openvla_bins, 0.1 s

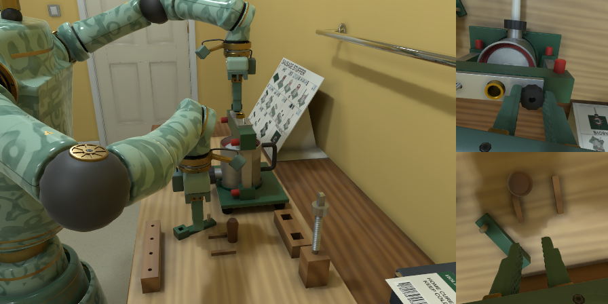R -62 139 733, 1 92 40, 16 39 -91, 25. L 23 -121 903, 2 92 39, -2 -39 92, 26. Base. Camera 485, -1 -92 -39

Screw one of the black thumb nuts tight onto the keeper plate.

128 128 128 128 128 128 57 128 128 127 128 161 142 43 128 128 128
